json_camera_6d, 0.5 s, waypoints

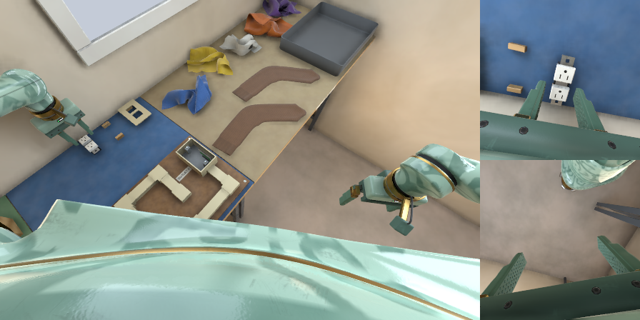R 330 113 539, 0 46 89, -99 -12 6, 110. L -522 -78 683, -1 45 89, -63 69 -36, 44. Base. Camera 646, 0 -45 -89
{"right": {"position": [0.330, 0.113, 0.539], "rotation": [-0.137, 0.881, -0.452, -0.991, -0.123, 0.061], "gripper": 0.110}, "left": {"position": [-0.522, -0.078, 0.683], "rotation": [0.776, 0.564, -0.283, -0.631, 0.689, -0.355], "gripper": 0.044}, "base": [0.000, 0.000, 0.000]}

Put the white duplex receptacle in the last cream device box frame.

{"right": {"position": [0.330, 0.114, 0.539], "rotation": [-0.137, 0.881, -0.452, -0.991, -0.123, 0.061], "gripper": 0.110}, "left": {"position": [-0.528, -0.077, 0.688], "rotation": [0.774, 0.566, -0.282, -0.633, 0.688, -0.356], "gripper": 0.044}, "base": [0.000, 0.000, 0.000]}
